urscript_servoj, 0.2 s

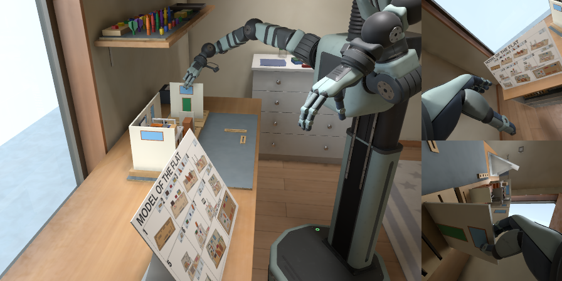R joints 125 66 -29 48 -68 -36 -88, 453 -614 940, 53 -20 -82, 48 87 10, 14, tips 12 26 105, 19 52 106, 6 52 106, -8 34 55. L joints 156 -15 -66 114 -64 -20 -7, 434 356 1160, 0 0 -100, -100 0 0, 81, tips 13 10 103, 18 -89 104, 3 -89 105, -11 -90 102. Torso joints 725. Base. Camera 882 907 1458, -30 -84 -46, -94 34 -1
servoj([2.1850, 1.1542, -0.5037, 0.8435, -1.1942, -0.6248, -1.5380]) # right
rq_move(212) # right
set_thumb([0.012, 0.026, 0.105]) # right
set_index([0.019, 0.052, 0.106]) # right
set_middle([0.006, 0.052, 0.106]) # right
set_ring([-0.008, 0.034, 0.055]) # right
servoj([2.7302, -0.2596, -1.1514, 1.9816, -1.1216, -0.3465, -0.1242]) # left
rq_move(0) # left
set_thumb([0.013, 0.010, 0.103]) # left
set_index([0.018, -0.089, 0.104]) # left
set_middle([0.003, -0.089, 0.105]) # left
set_ring([-0.011, -0.090, 0.102]) # left
set_torso([0.725])
set_base([0.000, 0.000, 0.0000])

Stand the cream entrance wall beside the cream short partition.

rq_move(242) # right
set_thumb([0.012, 0.032, 0.105]) # right
set_index([0.019, 0.046, 0.106]) # right
set_middle([0.006, 0.046, 0.106]) # right
set_base([0.000, 0.000, -0.0001])
